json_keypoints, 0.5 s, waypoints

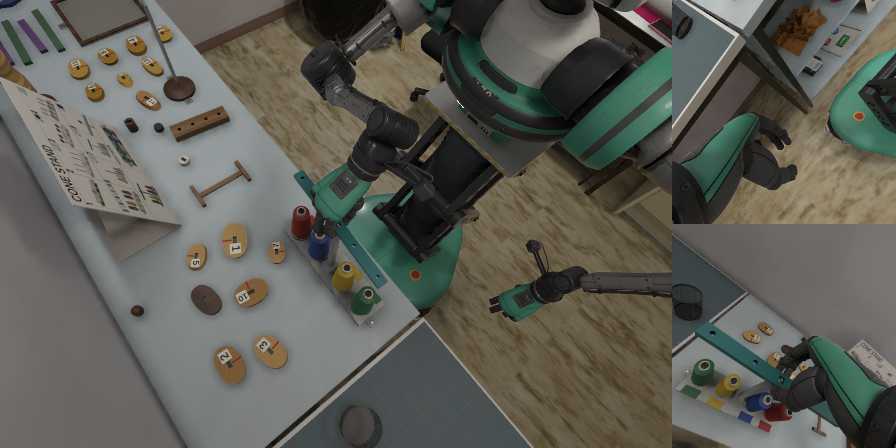R 462 13 1050, -1 2 -100, 100 -1 -1, 17, tips 16 29 124, 23 61 126, 6 61 125, -10 43 56, -22 42 51. L 118 364 716, -33 7 -94, -91 24 33, 30, tips 15 -24 124, 24 -69 125, 7 -69 126, -10 -40 66, -22 -39 59. Base. Camera 681 206 1698, -31 -28 -91, -78 62 7
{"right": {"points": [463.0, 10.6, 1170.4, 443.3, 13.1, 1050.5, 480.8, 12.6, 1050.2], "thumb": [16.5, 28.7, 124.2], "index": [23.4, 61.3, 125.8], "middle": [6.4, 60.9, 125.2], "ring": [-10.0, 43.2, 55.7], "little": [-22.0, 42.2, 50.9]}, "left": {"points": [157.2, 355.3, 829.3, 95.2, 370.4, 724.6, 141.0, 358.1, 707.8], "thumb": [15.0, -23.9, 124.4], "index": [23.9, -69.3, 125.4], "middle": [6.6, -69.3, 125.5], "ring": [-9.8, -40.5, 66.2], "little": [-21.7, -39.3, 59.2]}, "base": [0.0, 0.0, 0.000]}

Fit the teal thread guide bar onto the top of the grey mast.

{"right": {"points": [463.0, 10.5, 1159.1, 450.9, 13.0, 1039.2, 473.3, 12.8, 1039.0], "thumb": [16.5, 44.7, 119.2], "index": [22.4, 53.0, 123.5], "middle": [5.7, 54.5, 122.3], "ring": [-10.3, 42.6, 55.9], "little": [-21.4, 41.7, 51.3]}, "left": {"points": [157.1, 355.1, 829.4, 94.9, 370.3, 724.8, 141.1, 357.9, 707.8], "thumb": [14.8, -24.0, 124.4], "middle": [6.6, -69.4, 125.5], "ring": [-9.8, -40.5, 65.9], "little": [-21.5, -39.3, 59.3]}, "base": [0.0, 0.1, 0.000]}
